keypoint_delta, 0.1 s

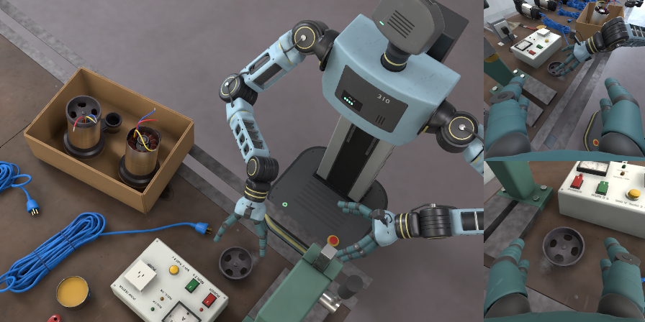R 102 1421 525, -22 67 -71, -95 1 30, 112, tips 18 -66 131, 19 66 131, -19 66 131, -19 -66 131. L 347 1246 497, -82 56 10, 12 0 99, 112, tips 18 66 131, 19 -67 131, -19 -66 131, -19 66 131. Camera 1506, 6 87 48, 100 -7 0

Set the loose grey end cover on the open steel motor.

R500502498495499501504499499t500505500i500495500m500495500r500506500 L500500499t500500500i500500500m500500500r500500500
